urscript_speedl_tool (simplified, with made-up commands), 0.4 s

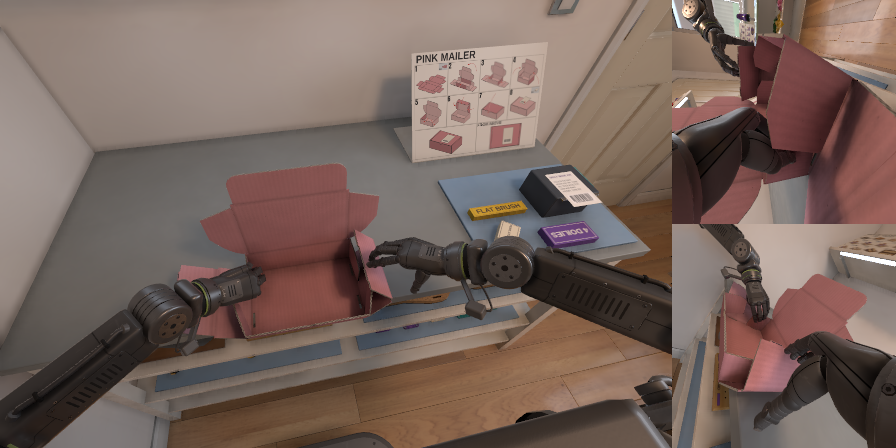R 110 520 300, -36 92 12, -84 -38 38, 81, tips 13 -10 103, 18 89 104, 3 89 105, -10 90 102, -23 85 87. L -178 577 317, -5 75 66, -98 8 -17, 0, tips 13 -34 104, 18 -44 106, 4 -44 105, -11 -44 102, -24 -40 92. Base. Head -11 50. Camera 622, 0 77 64, 100 0 0

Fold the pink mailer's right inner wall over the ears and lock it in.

right: speedl(in_tool([0.023, -0.013, 0.009, 0.05, -0.07, 0.68]), a=5)
right: rq_move(0)
right: set_thumb([0.000, 0.000, 0.000])
right: set_index([0.000, 0.000, 0.000])
right: set_middle([0.000, 0.000, 0.000])
right: set_ring([0.000, 0.000, 0.000])
right: set_little([0.000, 0.000, 0.000])
left: speedl(in_tool([0.000, 0.000, 0.000, 0.00, 0.00, 0.00]), a=5)
left: rq_move(255)
left: set_thumb([0.000, 0.000, 0.000])
left: set_index([0.000, 0.000, 0.000])
left: set_middle([0.000, 0.000, 0.000])
left: set_ring([0.000, 0.000, 0.000])
left: set_little([0.000, 0.000, 0.000])
set_base([0.000, 0.000, 0.000])
set_head([0.00, 0.00])
